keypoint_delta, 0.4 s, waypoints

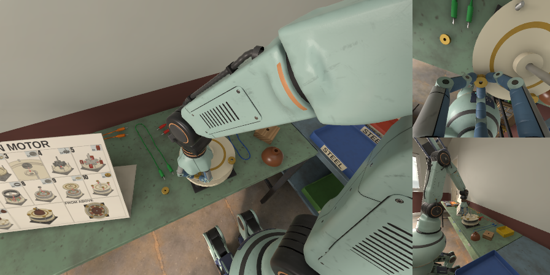R -28 517 225, 0 100 0, 95 0 31, 20, tips 0 -18 146, 15 9 146, -16 9 146. Base. Head -25 55. Camera 623, 0 82 57, 100 0 0

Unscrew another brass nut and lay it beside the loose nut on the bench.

R500500500529500489471500511t500512494i483489490m518490489 B500500500 E499500
